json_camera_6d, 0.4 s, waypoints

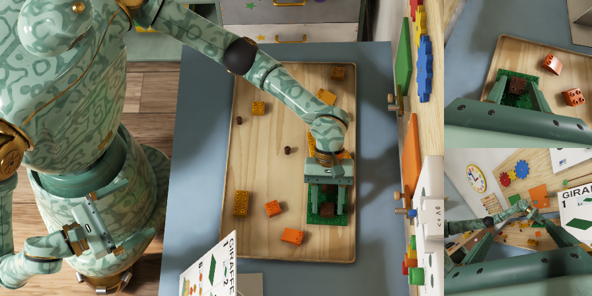R -178 124 1535, 87 -44 23, 49 81 -32, 110. L 249 141 1743, 2 92 39, -99 -4 14, 47. Base. Camera 2356, -10 -48 -87
{"right": {"position": [-0.178, 0.124, 1.535], "rotation": [0.046, -0.385, -0.922, 0.488, 0.814, -0.316], "gripper": 0.110}, "left": {"position": [0.249, 0.141, 1.743], "rotation": [-0.144, 0.392, -0.908, -0.989, -0.035, 0.142], "gripper": 0.047}, "base": [0.000, 0.000, 0.000]}

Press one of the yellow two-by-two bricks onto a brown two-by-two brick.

{"right": {"position": [-0.178, 0.124, 1.535], "rotation": [0.045, -0.386, -0.921, 0.488, 0.813, -0.317], "gripper": 0.110}, "left": {"position": [0.248, 0.140, 1.741], "rotation": [-0.146, 0.394, -0.908, -0.989, -0.034, 0.144], "gripper": 0.048}, "base": [0.000, 0.000, 0.000]}
